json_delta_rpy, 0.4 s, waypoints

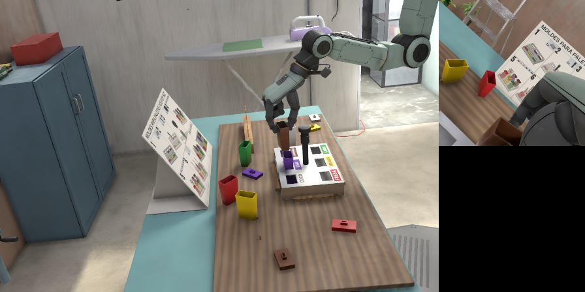R 461 363 194, 0 1 -100, 84 53 1, 12, tips 20 34 148, 21 77 150, 8 54 76, -13 51 67. Base. Camera 102 1487 724, 41 -80 -44, -91 -40 -12

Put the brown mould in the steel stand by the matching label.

{"arm": {"position": {"x": 18.6, "y": -79.2, "z": -35.0}, "rotation": {"roll": -0.6, "pitch": 0.0, "yaw": -9.0}, "grip": 0.00, "thumb": {"thumb_x": 1.8, "thumb_y": 14.5, "thumb_z": -3.8}, "index": {"index_x": 2.1, "index_y": -14.1, "index_z": -4.0}, "middle": {"middle_x": 0.0, "middle_y": 0.0, "middle_z": -0.1}, "ring": {"ring_x": 0.1, "ring_y": -0.8, "ring_z": 0.6}}}
